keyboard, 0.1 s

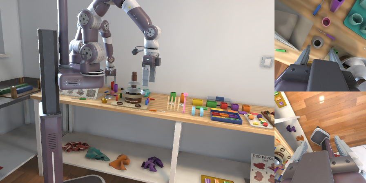R 67 201 967, 0 100 0, -35 0 -94, 94. L -212 397 1775, -2 97 25, 100 0 7, 64. Base. Camera 1337, 1 25 97, 100 -6 0

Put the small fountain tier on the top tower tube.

L> a4 f17 w1 q3
